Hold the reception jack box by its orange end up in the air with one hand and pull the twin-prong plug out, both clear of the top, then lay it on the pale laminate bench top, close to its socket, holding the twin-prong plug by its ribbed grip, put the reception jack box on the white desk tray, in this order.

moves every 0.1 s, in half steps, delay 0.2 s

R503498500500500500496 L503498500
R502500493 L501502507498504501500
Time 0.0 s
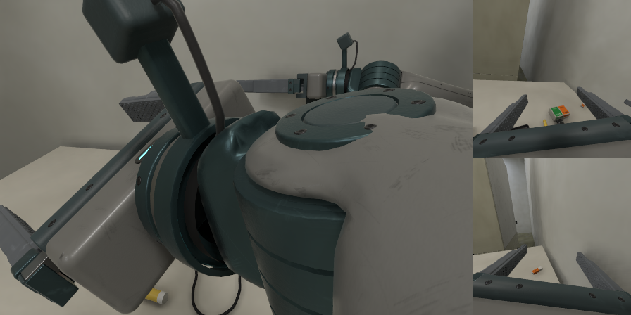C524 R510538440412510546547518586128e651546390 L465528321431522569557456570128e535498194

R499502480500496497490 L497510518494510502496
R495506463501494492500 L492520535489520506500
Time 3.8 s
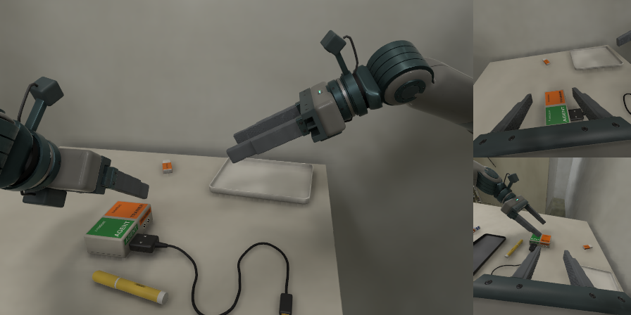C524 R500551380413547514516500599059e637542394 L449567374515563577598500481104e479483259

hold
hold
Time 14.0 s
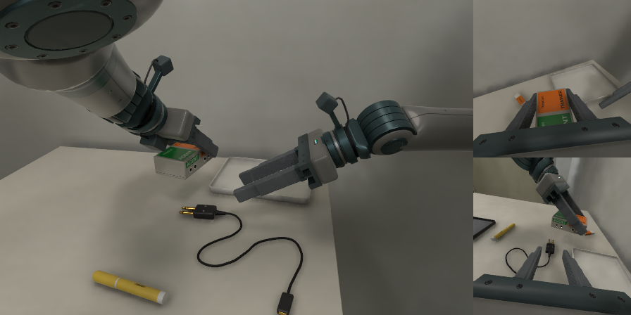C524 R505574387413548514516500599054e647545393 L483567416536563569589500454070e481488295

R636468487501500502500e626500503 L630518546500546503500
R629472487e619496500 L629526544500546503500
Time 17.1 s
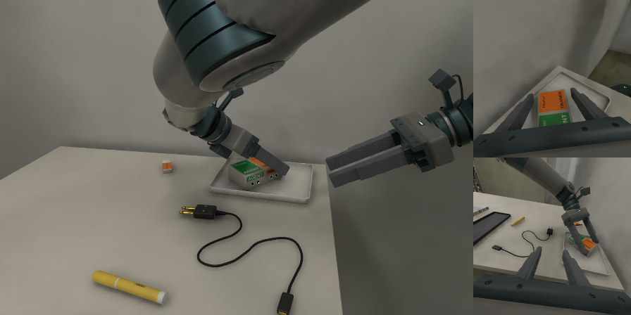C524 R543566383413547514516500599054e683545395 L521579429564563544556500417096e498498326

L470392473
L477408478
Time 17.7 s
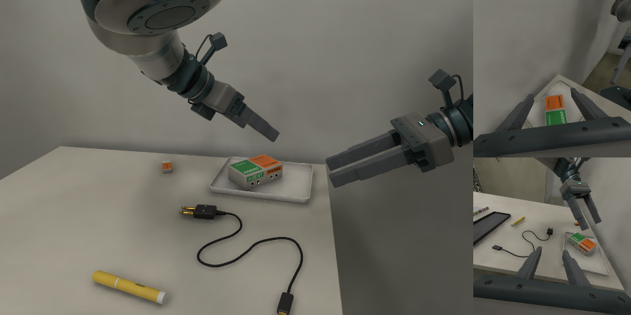C524 R543566383413547514516500599054e683545395 L514558424564563544556500417096e487486316

L502496499
hold
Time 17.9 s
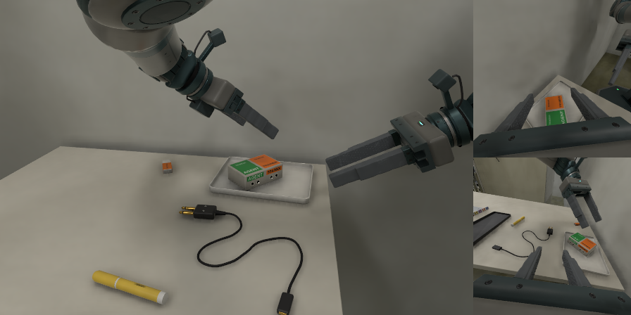C524 R543566383413547514516500599054e683545395 L514558424564563544556500417096e487486316

hold
hold
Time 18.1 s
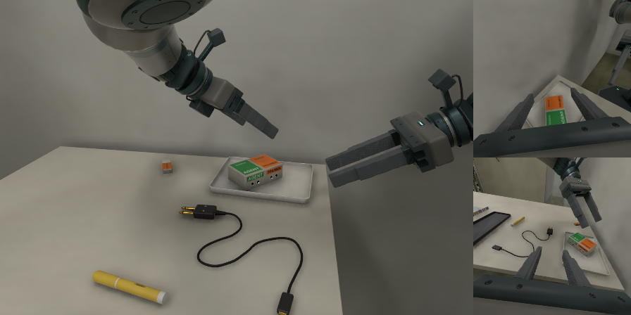C524 R542566383413547514516500599054e683545395 L514558424564563544556500417096e487486316

hold
hold
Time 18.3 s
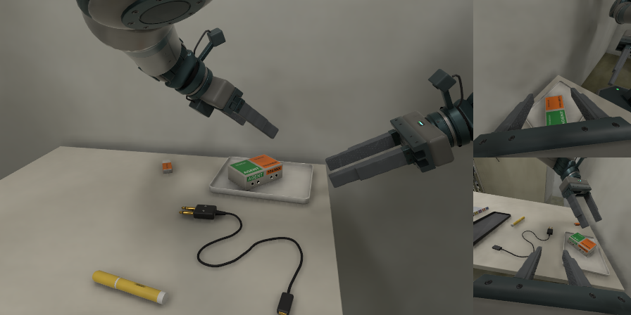C524 R542566383413547514516500599054e683545395 L514557424564563544556500417096e487486316

hold
hold
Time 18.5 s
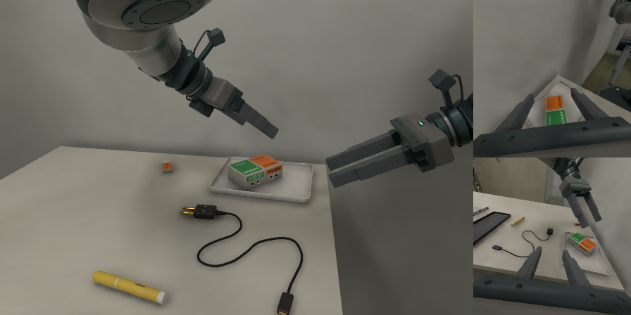C524 R542566383413547514516500599054e683545395 L514558424564563544556500417096e487486316

done
